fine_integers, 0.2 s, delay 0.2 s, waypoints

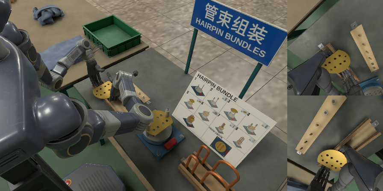R 436 234 93, -7 95 -32, -5 -32 -95, 96, tips 15 -36 106, 18 129 107, 4 131 108, -12 131 104, -30 124 85. L 430 302 92, 3 -95 -31, 8 -30 95, 96, tips 15 36 106, 21 -129 107, 4 -131 108, -13 -131 105, -30 -124 85. Base. Camera 71 -527 942, 42 50 -76, 77 -63 1
43558,23391,9313,-18956,-45,1034,9600,1516,-3625,10620,1816,12874,10711,389,13054,10833,-1233,13110,10430,-3027,12399,8472,42978,30176,9175,18800,949,-271,9600,1511,3629,10589,2099,-12941,10715,387,-13064,10807,-1262,-13098,10482,-3043,-12390,8484,0,0,0

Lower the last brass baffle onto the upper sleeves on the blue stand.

43600,24390,9313,-18902,-102,1006,9600,1532,-3620,10624,2369,13080,10686,389,13027,10861,-1226,13083,10463,-3047,12537,8383,43063,29332,9375,18804,962,-275,9600,1551,3669,10610,2057,-12962,10681,391,-13073,10831,-1262,-13115,10471,-3032,-12463,8445,50,-48,-2
